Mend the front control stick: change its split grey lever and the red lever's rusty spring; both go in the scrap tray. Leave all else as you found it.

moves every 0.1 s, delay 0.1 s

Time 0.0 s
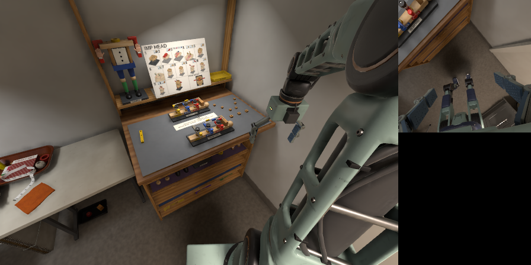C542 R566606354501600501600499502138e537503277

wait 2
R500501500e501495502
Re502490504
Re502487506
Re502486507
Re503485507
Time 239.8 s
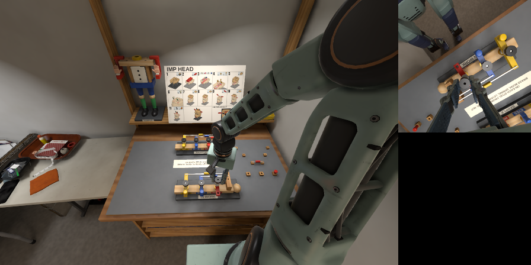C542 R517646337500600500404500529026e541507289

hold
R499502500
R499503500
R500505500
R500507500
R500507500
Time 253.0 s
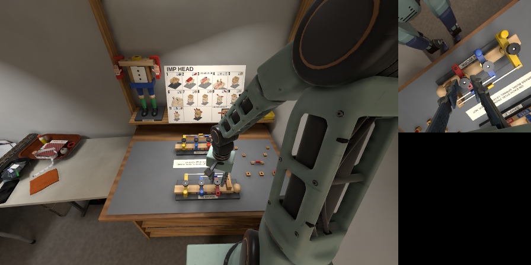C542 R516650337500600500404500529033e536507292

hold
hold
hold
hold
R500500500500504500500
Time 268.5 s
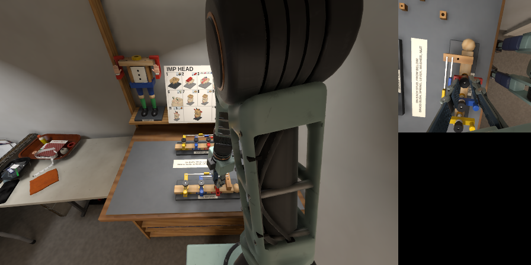C542 R516651337500600500521500402026e509508288

R499500500500557500500
R500500500500535500500
hold
hold
hold
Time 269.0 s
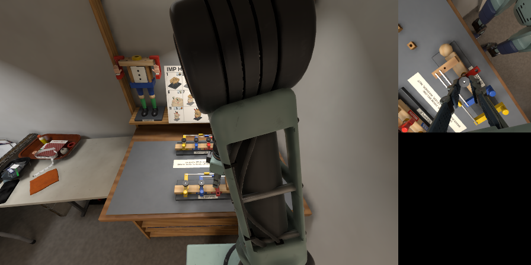C542 R516651337500600500468500405025e504509288

R500500499499517500500
R500500499499531500500
R500500499500523499500
hold
R500500499
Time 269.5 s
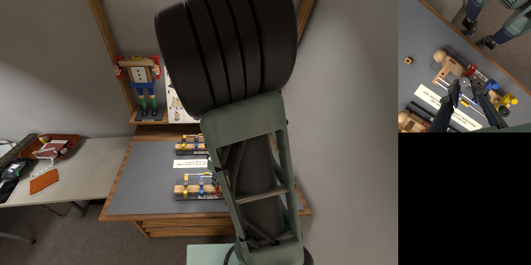C542 R516651337500600500443500418026e501510287

hold
R500500499500505500500
R500500499500518500500
R500500499499531500500
R499500499499523500500
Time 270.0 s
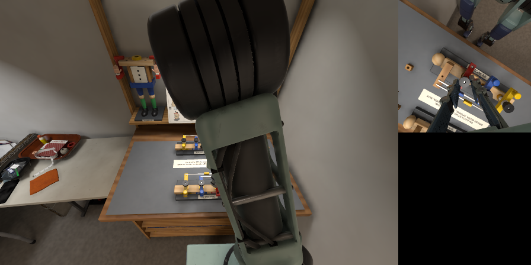C542 R516651337500600500425500433027e499511287

R499500499500510500500
hold
hold
R499500499499500500510
R499500499499500500506
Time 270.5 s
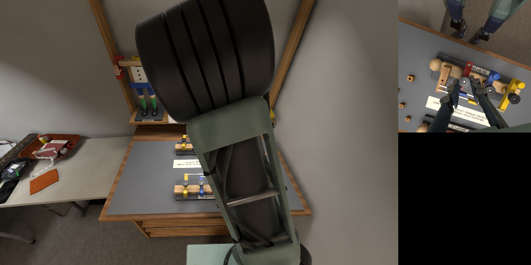C542 R516651337500600500420500440027e498511287

hold
hold
R501500500500497500500
R500496500500478501500
R500492500500458501500
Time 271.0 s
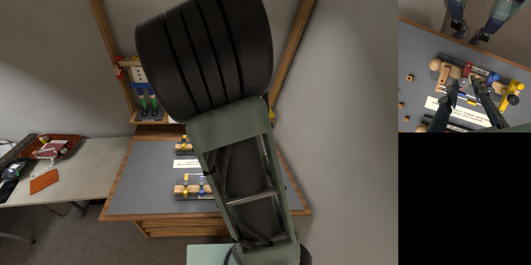C542 R516650337500600500429500430033e500510287

R501494500501450500500
R500498500501448500500
R500500500500448500500
R500500501500448500500
R500500500500449500500
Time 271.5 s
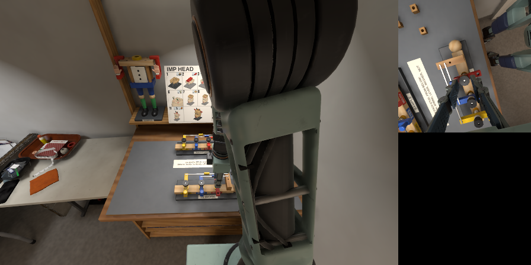C542 R516649337500600500518500402033e509507286

R500500499500449501500
R500500499499448501500
R501500500500449500500
R500500501500449500500
R500500500500448500500
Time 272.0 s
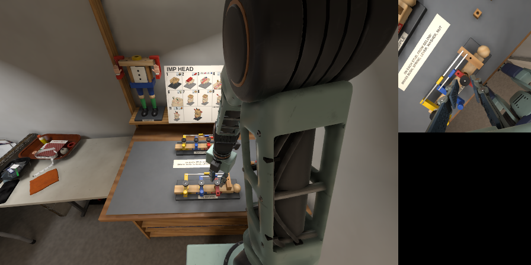C542 R516649337500600500592500460033e515506287

R500501500500448501500
R500503500500448501500
R500505500500449500500
R500506500500451500500
R500504499500471500500
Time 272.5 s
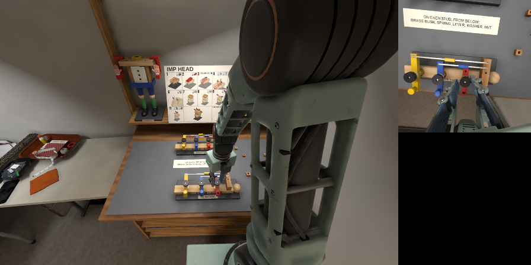C542 R516651337500600500585500553033e520507290

R500501500500490500467
hold
hold
hold
hold
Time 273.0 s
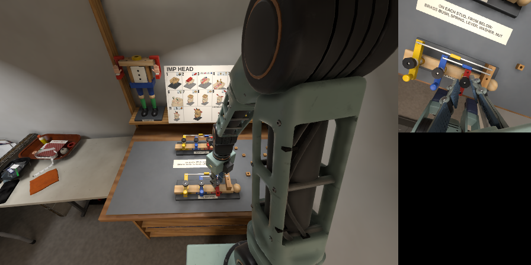C542 R516651337500600500580500560027e520507290

hold
R499500499500503500500
R499500499500517500500e494500499
R499500499500530500500
R499500499500523500500
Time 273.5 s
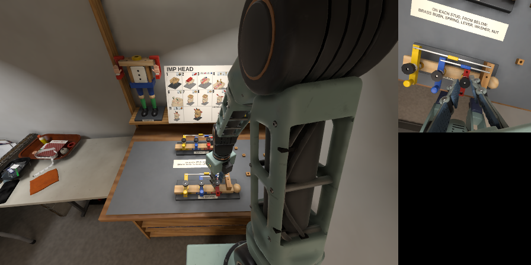C542 R516651337500600500591500541026e518507290

hold
hold
R499500499500518500500
R499500499500531500500
R499500499499525501500
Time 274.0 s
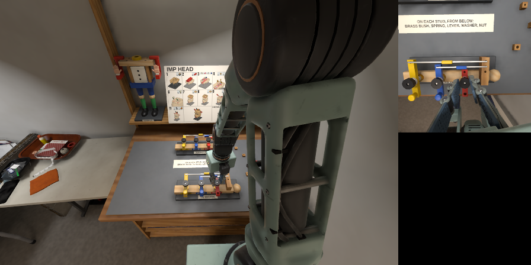C542 R516651337501600501599499515027e516507290

R499500499499512501500
hold
R499500499500503500500
hold
R499500499500502500510
R499500499500502500506
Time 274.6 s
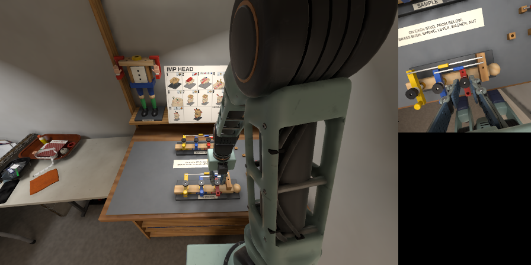C542 R516651337500600500600500507026e516507290

hold
hold
R500498500
R500492500
R503486501
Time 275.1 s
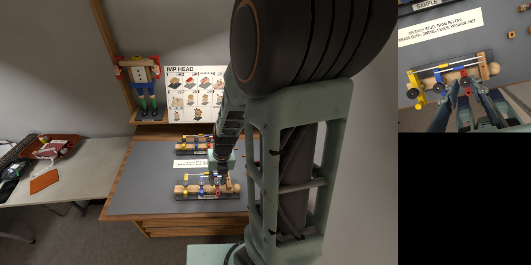C542 R516650337500600500600500505032e517506288

R513484504
R525488508500501500496
R537493512
R545499514
R548503515
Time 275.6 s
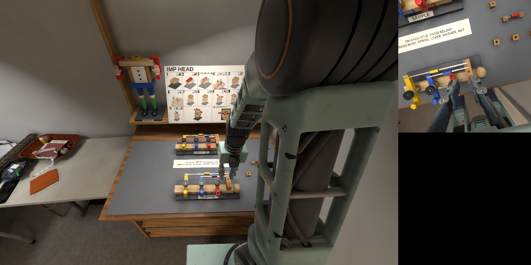C542 R532644342500600500600500504029e523506288

R548505515
R549507515
R548508514500501500500
R548508515e514512525
R547509515
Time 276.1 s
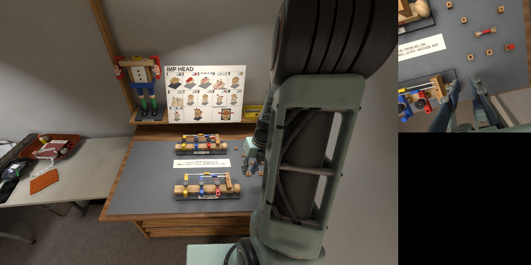C542 R558648350499600499600501504029e530511301

R547510515
R548511515
R547512514501501499500
R546513514
R543516513
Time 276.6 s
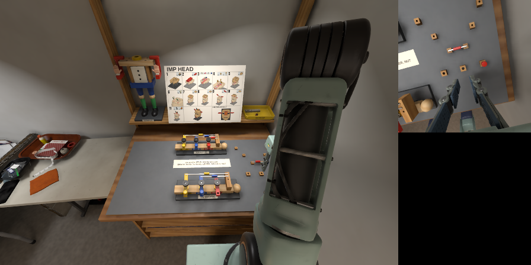C542 R584654358500600499600500503029e544521314

R537518512
R526517508
R514515504
R505509502
hold
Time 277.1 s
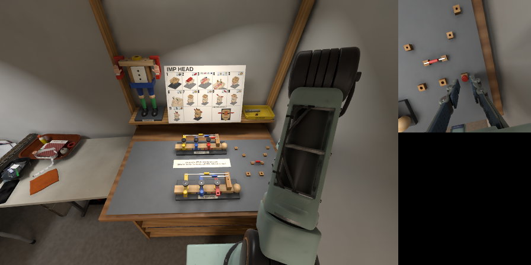C542 R597663361500600500600500503029e552529320

hold
hold
R500506500
R500513500
R500514500
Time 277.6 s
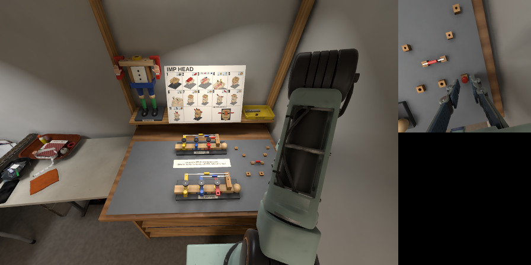C542 R597665362500600500600500503029e553530321

R500510500
R500505500
hold
hold
R500500500500500500471
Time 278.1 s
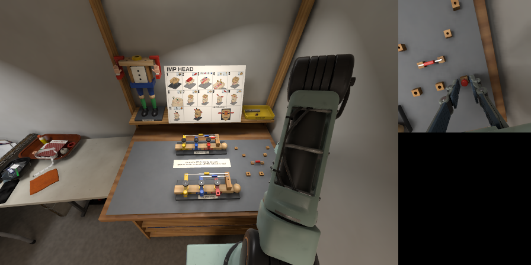C542 R597668361500600500600500503028e554532322

hold
hold
hold
hold
hold
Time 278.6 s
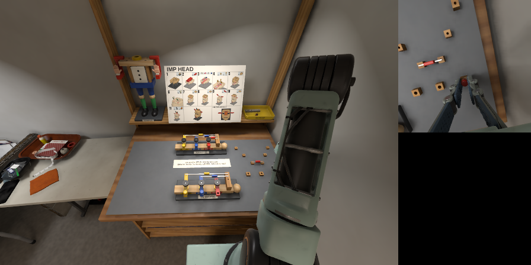C542 R597668362500600500600500503016e554532323

R500498500
R500491500
R499482499
R495472498
R488466495e481479484
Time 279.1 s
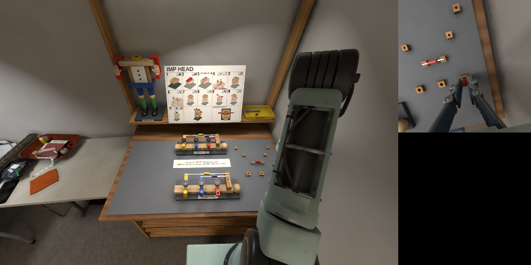C542 R596661361500600500600500503015e551527319

R475467489
R462471484
R456478481
R455484480
R453487479
